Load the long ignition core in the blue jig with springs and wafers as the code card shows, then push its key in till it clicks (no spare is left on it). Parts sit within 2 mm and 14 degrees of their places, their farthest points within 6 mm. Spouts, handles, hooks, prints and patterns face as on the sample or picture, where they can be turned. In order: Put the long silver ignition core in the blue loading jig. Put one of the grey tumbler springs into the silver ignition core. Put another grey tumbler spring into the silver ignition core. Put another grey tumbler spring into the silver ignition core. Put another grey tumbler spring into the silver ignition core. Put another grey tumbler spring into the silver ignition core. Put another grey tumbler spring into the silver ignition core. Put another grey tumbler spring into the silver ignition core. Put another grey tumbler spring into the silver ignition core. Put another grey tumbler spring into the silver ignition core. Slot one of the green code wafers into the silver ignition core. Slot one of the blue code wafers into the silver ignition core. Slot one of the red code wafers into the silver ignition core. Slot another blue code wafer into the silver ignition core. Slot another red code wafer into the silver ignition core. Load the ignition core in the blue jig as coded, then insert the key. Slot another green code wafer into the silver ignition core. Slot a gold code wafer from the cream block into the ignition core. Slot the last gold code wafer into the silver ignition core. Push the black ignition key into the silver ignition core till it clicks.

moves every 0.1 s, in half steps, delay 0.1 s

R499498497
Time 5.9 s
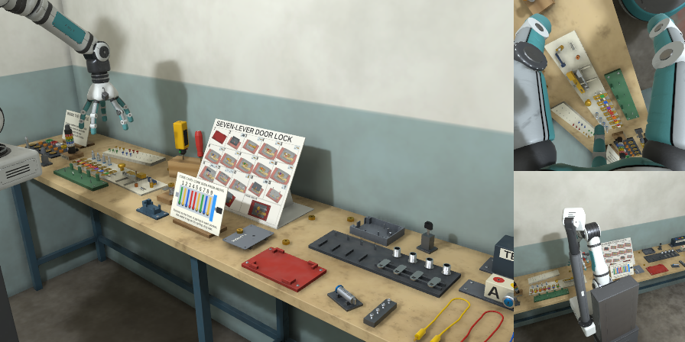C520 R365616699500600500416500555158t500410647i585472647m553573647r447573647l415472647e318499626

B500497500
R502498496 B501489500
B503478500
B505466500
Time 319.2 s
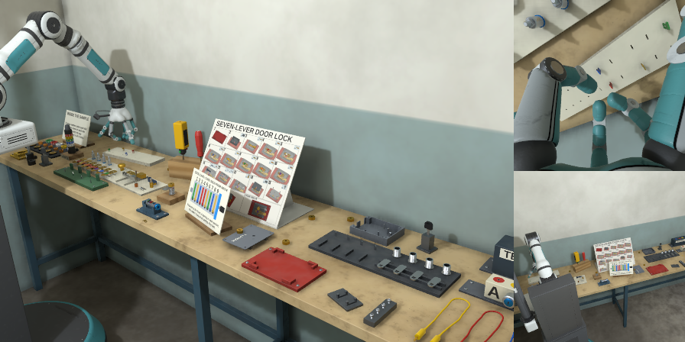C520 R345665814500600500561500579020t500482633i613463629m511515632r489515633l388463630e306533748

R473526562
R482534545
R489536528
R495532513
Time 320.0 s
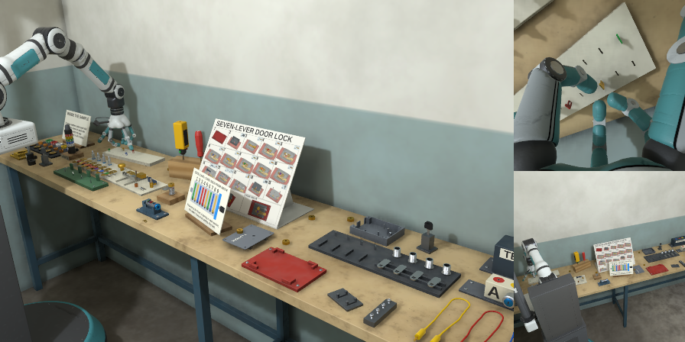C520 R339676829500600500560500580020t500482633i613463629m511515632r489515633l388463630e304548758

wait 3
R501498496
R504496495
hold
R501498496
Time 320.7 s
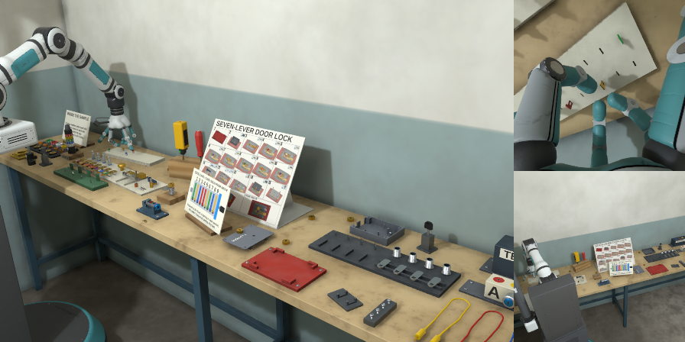C520 R339676828500600500560500580020t500482633i613463629m511515632r489515633l388463630e304548758

hold
hold
R497506497
R493514495
R493520495
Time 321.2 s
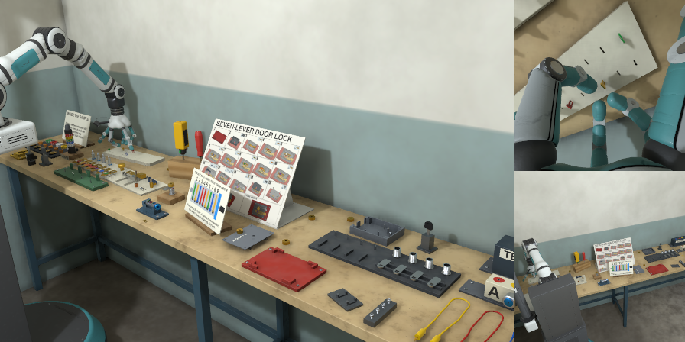C520 R339676828500600500560500580020t500482633i613463629m511515632r489515633l388464630e304548758

R495520496
R497518497
R499512497
R500506496
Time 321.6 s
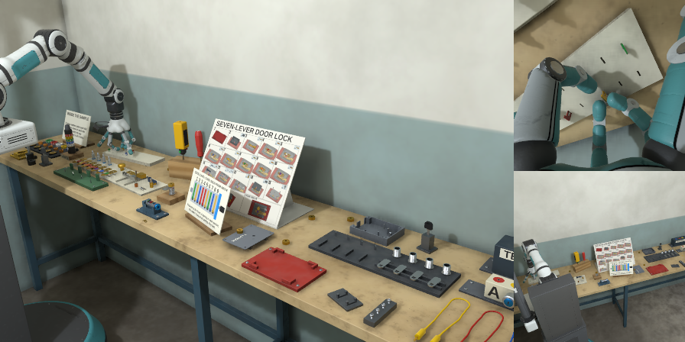C520 R338681828500600500560500580020t500482633i613463629m511515632r489515633l388464630e304550759

hold
R501498498
hold
Rt500502500m499499500r501498500l499500499
Rt500505500m497496500r503496500
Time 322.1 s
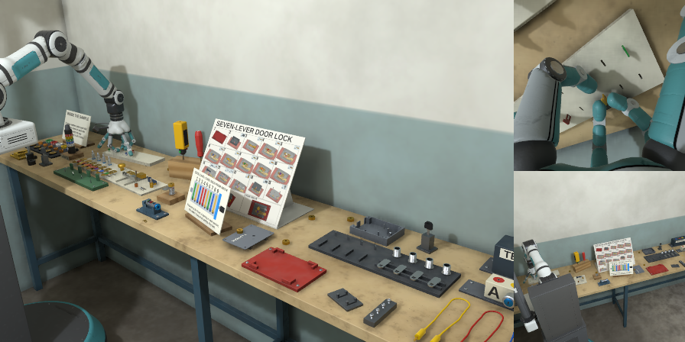C520 R338682828500600500560500580020t500482633i613463629m511515632r489515633l388463630e304551760

Rt500501500m500499500r500499500
Rt500501499i498501502m499499499r501499499l499500499
Rt500502500i500500499m499499500r501499500l498499498
Rt500501499i499500500r501499499
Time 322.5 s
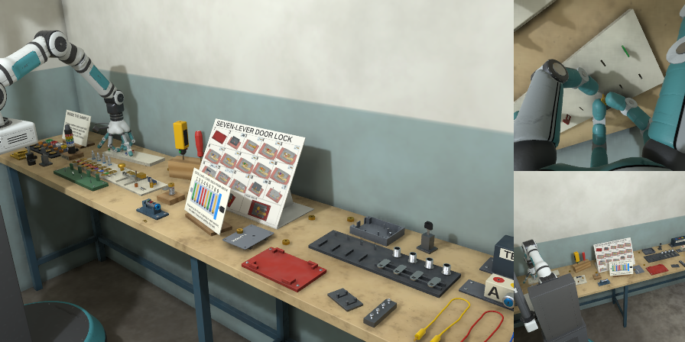C520 R338682828500600500560500580015t500485632i612464630m509513632r491512632l390464632e304551760

Rt500501499i498501502m500499499l499500499
R501492498t500501499m499499499r501499499l501500501
R501484496t500501500i498501502l501501501
R504470491i496501504l501500500
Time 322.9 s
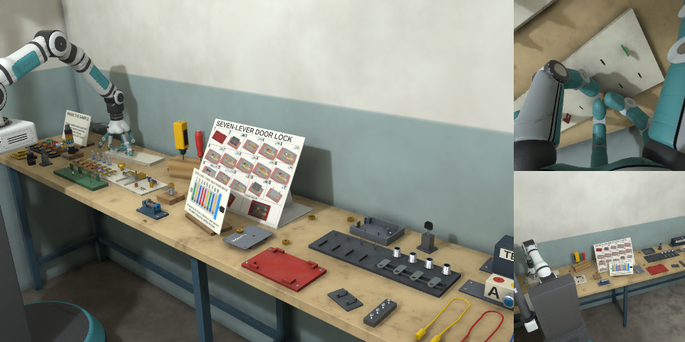C520 R338681828500600500560500580012t500487631i610464631m508511632r492511632l391464632e304551759

R505458483i496501503
R511444468l502501502
R517436451i499500501l503501502
R527444427i499500500
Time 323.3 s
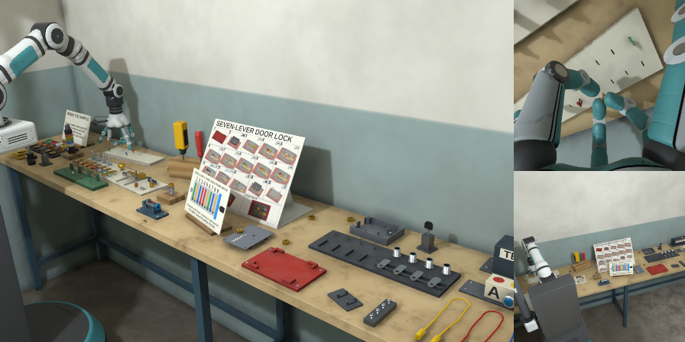C520 R340672823500600500560500580011t500487632i606466635m508511632r492511632l392465633e304543756

R534458410
R537472401498502499500i499500500
R538482399
R539492397500502500500
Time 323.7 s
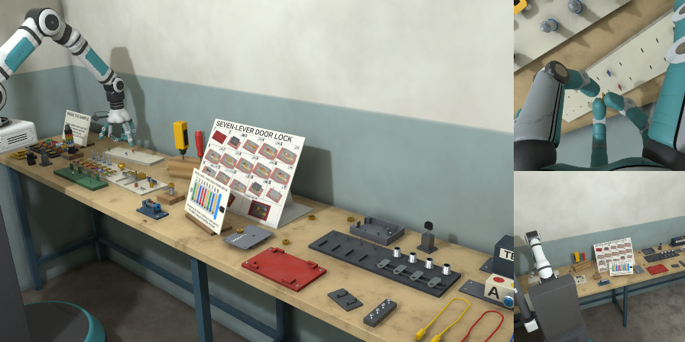C520 R347664804500600500561500579011t500487632i605466635m508511632r492511632l395466635e306530745

R539496397
R540498395498502499500
R539498397498502499500
R539498397500502500500
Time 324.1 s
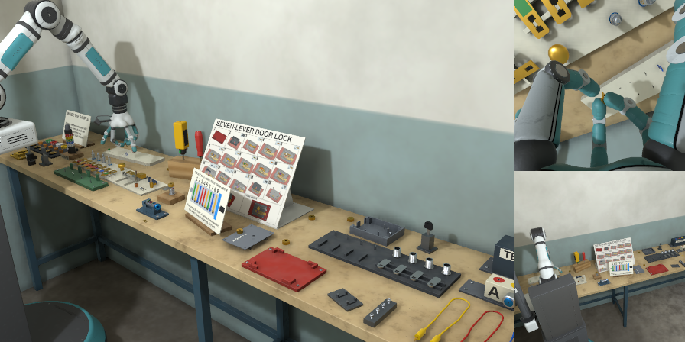C520 R354663785500600500562499579011t500487632i605466635m508511632r492511632l395466635e310523734

R539498397500504500500
R539498397
R537498396498502499500
R539498397498502499500
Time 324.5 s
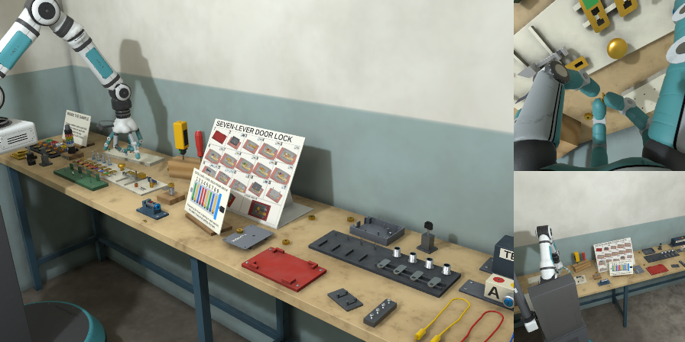C520 R364663760500600501564499577011t500487632i605466635m508511632r492511632l395466635e315519724

R538500399
R538498399500502500500
R536498398498504499500
R537498396
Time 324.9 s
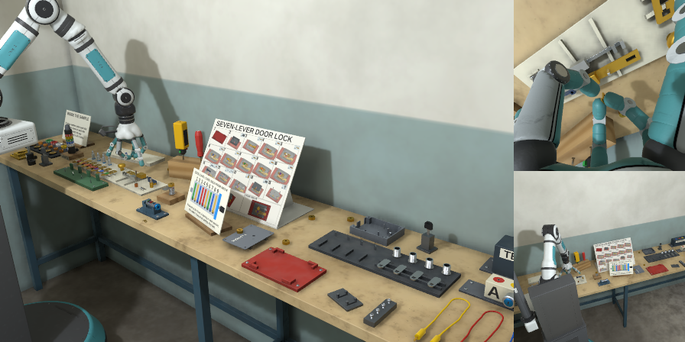C520 R373663738500600501565499576011t500487632i605466635m508511632r492511632l395466635e320517713

R537500396498502499500
R538498399500502500500
R538498399500502500500
R536498398498502499500
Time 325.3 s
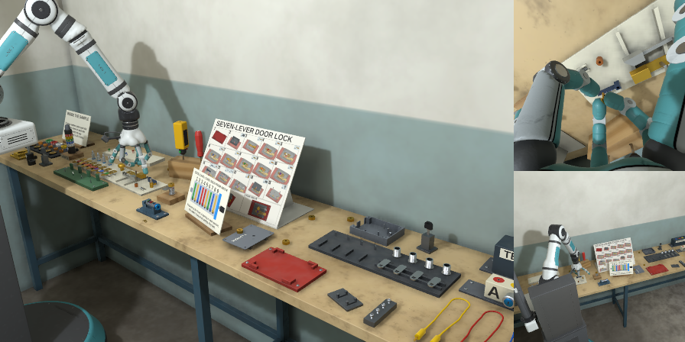C520 R381663716500600501566499575011t500487632i605466635m508511632r492511632l395466635e324517702

R536498398498504499500
R536498398
R536498398
R536500398498502499500
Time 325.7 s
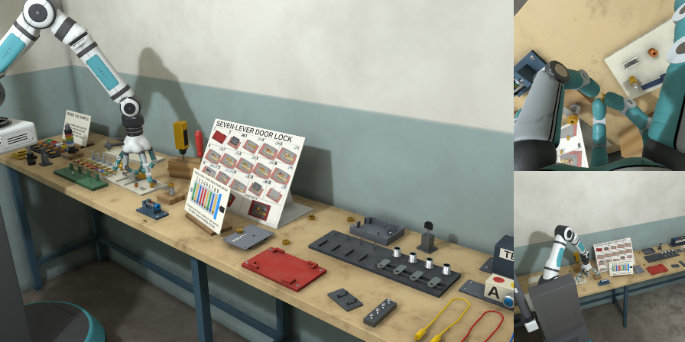C520 R388663696500600501568500574011t500487632i605466635m508511632r492511632l395466635e328519691

R538498399
R538500399
R537502401500502500500
R533504408
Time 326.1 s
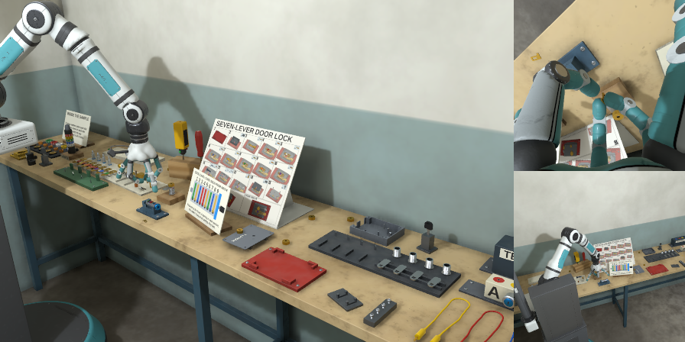C520 R398663672500600500568500573011t500487632i605466635m508511632r492511632l395466635e332523680

R529508417498502499500
R519520441
R512534466
R504534484
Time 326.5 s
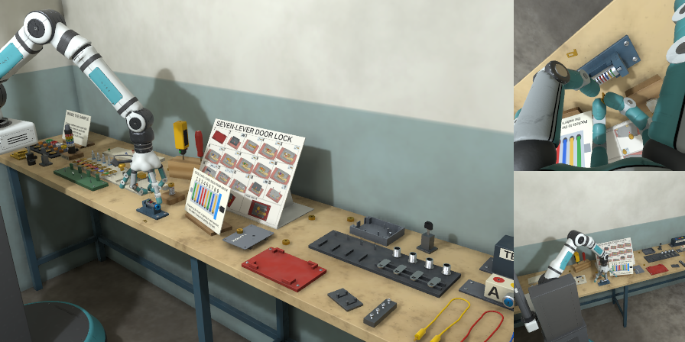C520 R404667656499600500569500572011t500487632i605466635m508511632r492511632l395466635e336529671

R500526496
R499514502
R499504502
hold
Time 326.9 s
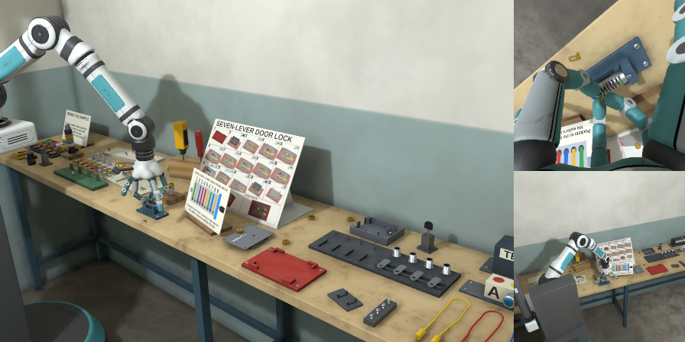C520 R404672655500600500569500572011t500487632i605466635m508511632r492511632l395466635e339533670

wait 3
R497498503
hold
hold
R497498501
hold
hold
R498504499
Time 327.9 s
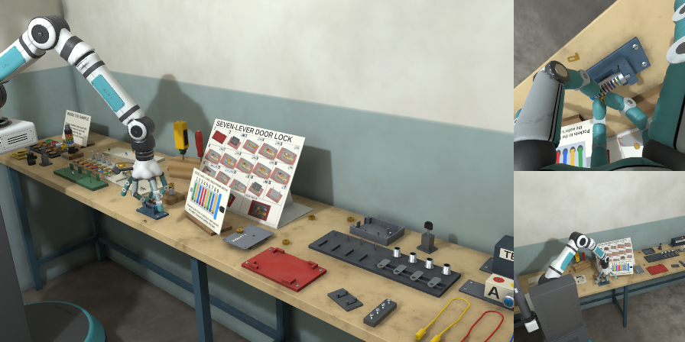C520 R404672655500600500569500572011t500487632i605466635m508511632r492511632l395466635e339533670

R498508499
R497508501
hold
R497500501
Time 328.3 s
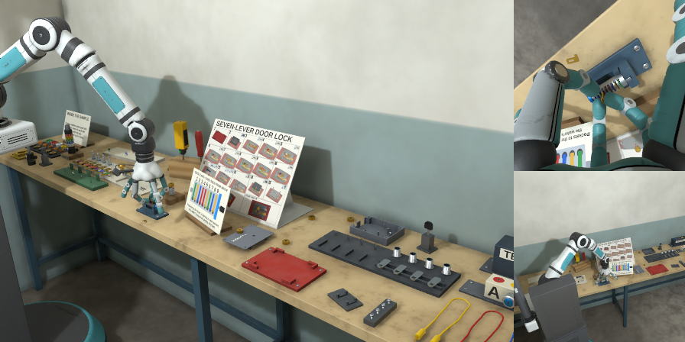C520 R404674655500600500569500572011t500487632i605466635m508511632r492511632l395466635e339534670

R497500501
hold
R497498503
hold
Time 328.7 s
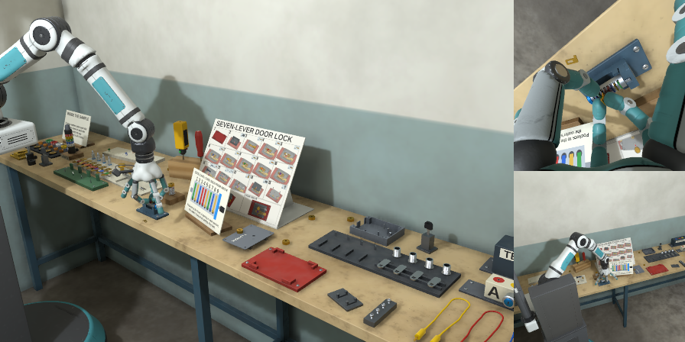C520 R404674655500600500569500572011t500487632i605466635m508511632r492511632l395466635e339534670

R497498503
hold
hold
hold
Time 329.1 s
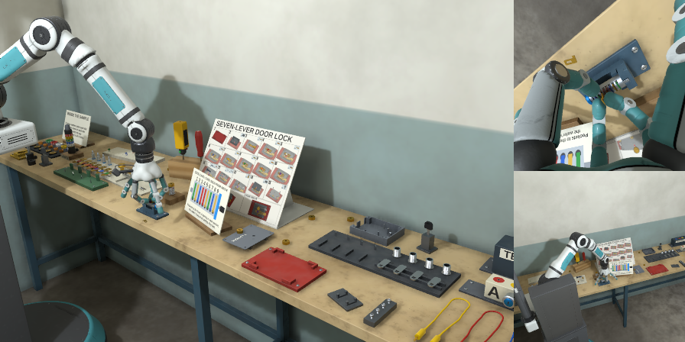C520 R404674656500600500569500572011t500487632i605466635m508511632r492511632l395466635e339534670

R498500499
R501500498
R501500498
R499500497
